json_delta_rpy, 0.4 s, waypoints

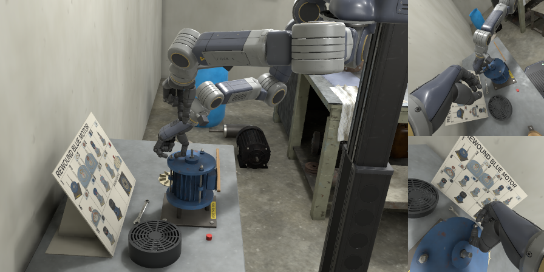R 492 -6 191, -1 0 -100, 99 11 -1, 9, tips 17 30 106, 18 64 108, 6 44 74, -10 41 66, -21 39 59. L 447 195 422, 0 0 -100, -16 99 0, 3, tips 15 -38 125, 23 -55 125, 6 -56 125, -10 -40 66, -21 -39 59. Base. Camera 406 1308 898, -1 -90 -43, -100 -2 5

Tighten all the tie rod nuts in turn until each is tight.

{"right": {"position": {"x": 0.9, "y": -0.5, "z": 1.4}, "rotation": {"roll": 0.2, "pitch": -0.4, "yaw": 6.5}, "thumb": {"thumb_x": 0.1, "thumb_y": -0.1, "thumb_z": 0.0}, "index": {"index_x": -0.2, "index_y": 0.5, "index_z": -0.2}, "middle": {"middle_x": 0.0, "middle_y": 0.1, "middle_z": 0.2}, "ring": {"ring_x": -0.1, "ring_y": 0.0, "ring_z": 0.2}, "little": {"little_x": 0.2, "little_y": 0.0, "little_z": 0.0}}, "left": {"position": {"x": 0.0, "y": -0.2, "z": 0.0}, "thumb": {"thumb_x": 0.0, "thumb_y": -0.1, "thumb_z": 0.0}, "index": {"index_x": 0.1, "index_y": 0.3, "index_z": -0.6}, "middle": {"middle_x": 0.1, "middle_y": -0.3, "middle_z": 0.2}, "ring": {"ring_x": 0.0, "ring_y": 0.0, "ring_z": 0.1}, "little": {"little_x": 0.3, "little_y": 0.0, "little_z": 0.0}}, "base": {"forward": -0.1, "left": -0.1, "turn_left": 0.0}}
